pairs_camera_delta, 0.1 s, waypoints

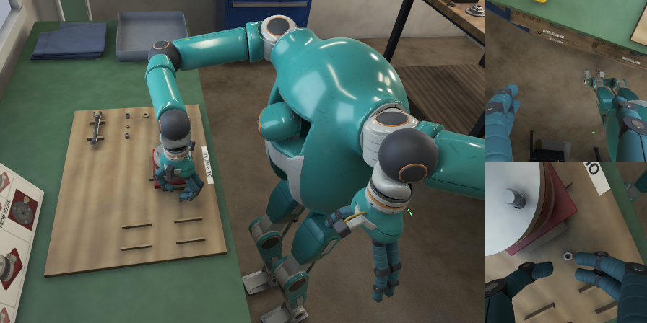R -171 85 1019, -7 72 69, 94 28 -19, 26, tips 0 -25 130, 12 18 131, -12 19 131. L 196 161 656, -8 72 69, -43 -65 63, 126, tips 0 75 145, 12 -74 147, -12 -74 147. Base. Camera 822, 7 -72 -69

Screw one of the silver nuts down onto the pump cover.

R: position x=+0 y=+6 z=+6 grip=-5 thumb thumb_x=+0 thumb_y=+5 thumb_z=-1 index index_x=+0 index_y=-1 index_z=-1 middle middle_x=+0 middle_y=-1 middle_z=-1 | L: position x=-1 y=+1 z=+1 rotation rx=+0.4 ry=+0.3 rz=-0.3 | base forward=+0 left=+0 turn_left=+0.0
